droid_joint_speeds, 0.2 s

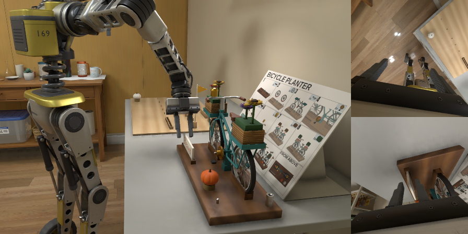R joints 53 101 -100 109 58 -69 -30, 154 -584 72, -30 -41 -86, 80 -60 1, 30. L joints 122 53 -96 117 116 -98 65, 355 197 381, 0 0 -100, 0 -100 0, 110. Torso joints 485. Base. Camera -496 -1153 404, 69 65 -30, 69 -72 1

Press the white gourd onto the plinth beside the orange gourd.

[0.09, 0.18, 0.27, 0.29, 0.11, -0.36, -0.08, 0.73, 0.00, 0.00, 0.00, 0.00, 0.00, 0.00, 0.00, 0.00, 0.000, 0.000, 0.000, 0.00]
